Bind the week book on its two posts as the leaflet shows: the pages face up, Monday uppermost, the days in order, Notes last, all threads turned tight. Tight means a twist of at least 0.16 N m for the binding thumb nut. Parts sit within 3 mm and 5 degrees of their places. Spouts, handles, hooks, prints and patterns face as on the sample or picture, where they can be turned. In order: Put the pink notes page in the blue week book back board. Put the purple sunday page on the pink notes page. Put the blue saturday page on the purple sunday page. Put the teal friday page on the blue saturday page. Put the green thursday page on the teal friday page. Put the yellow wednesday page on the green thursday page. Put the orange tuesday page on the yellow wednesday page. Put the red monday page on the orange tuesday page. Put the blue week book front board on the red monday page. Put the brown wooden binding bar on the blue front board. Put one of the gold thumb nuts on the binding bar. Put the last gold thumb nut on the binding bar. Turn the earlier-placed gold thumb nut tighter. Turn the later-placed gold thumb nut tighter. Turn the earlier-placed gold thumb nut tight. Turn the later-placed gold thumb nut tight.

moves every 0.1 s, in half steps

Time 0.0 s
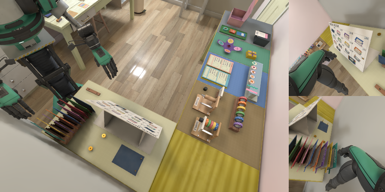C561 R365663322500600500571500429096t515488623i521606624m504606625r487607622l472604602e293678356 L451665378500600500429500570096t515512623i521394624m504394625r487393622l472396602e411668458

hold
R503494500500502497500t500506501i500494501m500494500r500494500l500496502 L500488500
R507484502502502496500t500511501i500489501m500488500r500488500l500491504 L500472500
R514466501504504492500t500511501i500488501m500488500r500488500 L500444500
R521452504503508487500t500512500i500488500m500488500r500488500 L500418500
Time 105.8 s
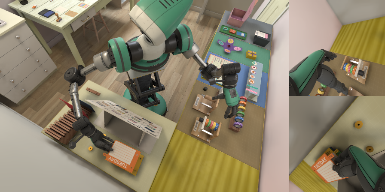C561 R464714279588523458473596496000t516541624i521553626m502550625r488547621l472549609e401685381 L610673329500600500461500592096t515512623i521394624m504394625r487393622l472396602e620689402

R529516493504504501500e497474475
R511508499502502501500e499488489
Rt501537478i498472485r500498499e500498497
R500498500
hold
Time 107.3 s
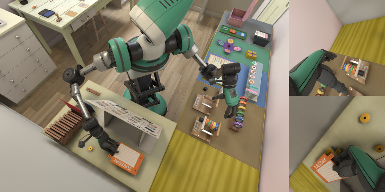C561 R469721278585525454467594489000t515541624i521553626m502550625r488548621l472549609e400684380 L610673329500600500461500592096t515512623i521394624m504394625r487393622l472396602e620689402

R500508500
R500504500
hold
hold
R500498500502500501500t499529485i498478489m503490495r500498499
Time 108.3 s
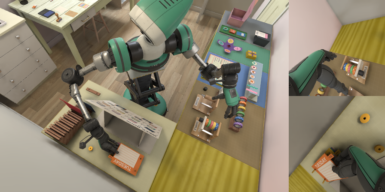C561 R469722278584530454463592492000t516538624i520556626m502552625r487549621l472551609e400682378 L610673329500600500461500592096t515512623i521394624m504394625r487393622l472396602e620689402

R500498500505500507500t500495500i500506500m499508500r500508500l500507500
R501498498503498505500t499491500i500509499m501510500r501508500l500509500
R501498498505494507500t499494500i500505499r500509500l500508500
R500498500505490509500t500498500m502504500r500507500l500508500
R494498501505486512500i500499500
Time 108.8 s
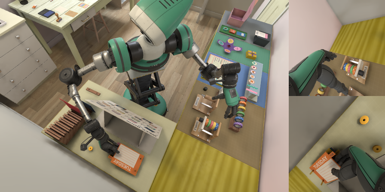C561 R469722278583537459457590495016t515531624i521563625m503562625r488560621l472562609e400677374 L610673329500600500461500592096t515512623i521394624m504394625r487393622l472396602e620689402

R487498503504486511500m501500500
R476494511
R468486517500496503500
R465474518
R463464514497498500500
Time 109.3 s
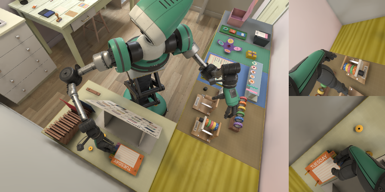C561 R464721280584542465453588493015t516532624i520563626m504562625r487562621l472565609e399679377 L610673329500600500461500592096t515512623i521394624m504394625r487393622l472396602e620689402

R442462514491494498500i501499500
R417466520486490499500
R399468529480488499500e505546569
R396468536476486498500e509540572
R398466546474488500500
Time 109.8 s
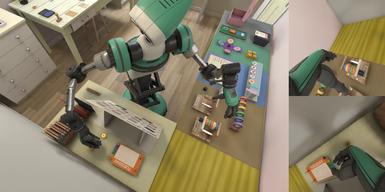C561 R442711287587537467455586477015t516532624i521562626m504562625r487562621l472565609e400690392 L610673329500600500461500592096t515512623i521394624m504394625r487393622l472396602e620689402

R403462555473490501500
R411458564473494504500
R417454569472496506500
R422454573472496506500
R424456577469496506500
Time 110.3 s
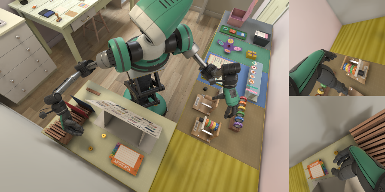C561 R419700303587532463454577455015t516532624i521562626m504562625r487562621l472565609e406698410 L610673329500600500461500592096t515512623i521394624m504394625r487393622l472396602e620689402

R423460579469496506500e532522559
R420466579469498506500
R417474577469498506500
R417480577469498506500
R414484577468496505500
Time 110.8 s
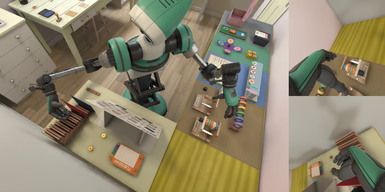C561 R398692323587526457451559436015t516532624i521562626m504562625r487562621l472565609e414704422 L610673329500600500461500592096t515512623i521394624m504394625r487393622l472396602e620689402

R414488580467496506500
R417494582465498508500
R422498583464500506500
R430510582461502507500
R441522578460502508500
